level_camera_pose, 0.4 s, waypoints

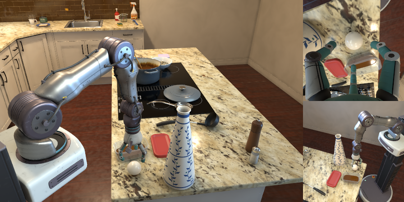R -74 694 780, 0 100 0, -80 0 60, 82, tips 0 -48 123, 41 24 123, -41 24 123. Camera 805, 0 49 87, 100 0 0
R481673445500600500420500560082t500500500i500500500m500500500

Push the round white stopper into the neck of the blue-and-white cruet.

R481690445500600500420500560082
